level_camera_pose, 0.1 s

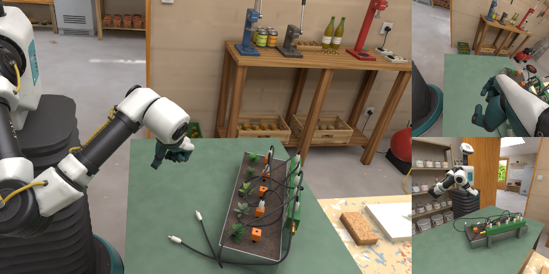R -63 524 672, -27 96 5, 45 8 89, 11, tips 18 28 106, 17 66 108, 6 43 74, -10 40 66, -21 39 60. Base. Camera 701, 5 54 84, 100 -9 0
R484631418473596505545508589011t500500500i500500500m500500500r500500500l500500500 B500500500

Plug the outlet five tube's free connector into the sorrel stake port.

R493641417473595515564506577012l501500500
